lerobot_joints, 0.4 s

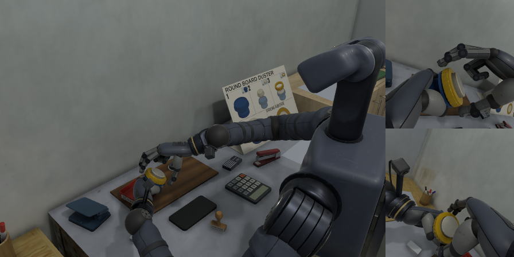R joints 54 31 -65 118 20 -57 60, 539 33 968, 32 40 -86, 80 37 47, 79, tips 15 -2 124, 24 92 126, 6 93 125, -10 41 60, -22 40 54. L joints 21 22 -25 97 84 -43 24, 540 3 922, -16 -95 -28, -98 19 -8, 0, tips 16 -46 120, 24 -56 122, 5 -41 118, -10 -44 56, -22 -42 51. Torso joints 662. Camera -23 788 1678, 43 -75 -50, -86 -51 1
{"right_j1.pos": 54.2, "right_j2.pos": 31.3, "right_j3.pos": -64.8, "right_j4.pos": 118.3, "right_j5.pos": 19.8, "right_j6.pos": -56.6, "right_j7.pos": 60.1, "right_grip.pos": 83, "right_thumb_x.pos": 14.5, "right_thumb_y.pos": -1.6, "right_thumb_z.pos": 123.8, "right_index_x.pos": 24.0, "right_index_y.pos": 92.5, "right_index_z.pos": 125.6, "right_middle_x.pos": 6.3, "right_middle_y.pos": 93.2, "right_middle_z.pos": 125.2, "right_ring_x.pos": -10.0, "right_ring_y.pos": 41.4, "right_ring_z.pos": 60.2, "right_little_x.pos": -21.7, "right_little_y.pos": 39.8, "right_little_z.pos": 54.5, "left_j1.pos": 21.4, "left_j2.pos": 22.3, "left_j3.pos": -25.4, "left_j4.pos": 97.4, "left_j5.pos": 84.3, "left_j6.pos": -43.4, "left_j7.pos": 24.2, "left_grip.pos": 0, "left_thumb_x.pos": 16.0, "left_thumb_y.pos": -45.9, "left_thumb_z.pos": 120.2, "left_index_x.pos": 23.6, "left_index_y.pos": -56.0, "left_index_z.pos": 122.1, "left_middle_x.pos": 5.0, "left_middle_y.pos": -41.2, "left_middle_z.pos": 117.7, "left_ring_x.pos": -10.0, "left_ring_y.pos": -43.6, "left_ring_z.pos": 55.5, "left_little_x.pos": -21.8, "left_little_y.pos": -41.6, "left_little_z.pos": 50.6, "t1.pos": 661.7}

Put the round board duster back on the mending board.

{"right_j1.pos": 73.2, "right_j2.pos": 39.6, "right_j3.pos": -83.8, "right_j4.pos": 110.4, "right_j5.pos": 50.5, "right_j6.pos": -24.7, "right_j7.pos": 21.8, "right_grip.pos": 78, "right_thumb_x.pos": 14.6, "right_thumb_y.pos": 1.5, "right_thumb_z.pos": 123.9, "right_index_x.pos": 24.1, "right_index_y.pos": 91.5, "right_index_z.pos": 125.6, "right_middle_x.pos": 6.3, "right_middle_y.pos": 91.7, "right_middle_z.pos": 125.0, "right_ring_x.pos": -10.0, "right_ring_y.pos": 40.4, "right_ring_z.pos": 65.2, "right_little_x.pos": -20.7, "right_little_y.pos": 38.8, "right_little_z.pos": 58.5, "left_j1.pos": 26.8, "left_j2.pos": 23.7, "left_j3.pos": -27.2, "left_j4.pos": 93.0, "left_j5.pos": 90.0, "left_j6.pos": -53.2, "left_j7.pos": 23.3, "left_grip.pos": 0, "left_thumb_x.pos": 13.0, "left_thumb_y.pos": -55.7, "left_thumb_z.pos": 116.1, "left_index_x.pos": 22.5, "left_index_y.pos": -51.4, "left_index_z.pos": 120.6, "left_middle_x.pos": 5.0, "left_middle_y.pos": -40.7, "left_middle_z.pos": 117.7, "left_ring_x.pos": -10.2, "left_ring_y.pos": -43.0, "left_ring_z.pos": 55.2, "left_little_x.pos": -21.3, "left_little_y.pos": -41.5, "left_little_z.pos": 50.6, "t1.pos": 662.5}
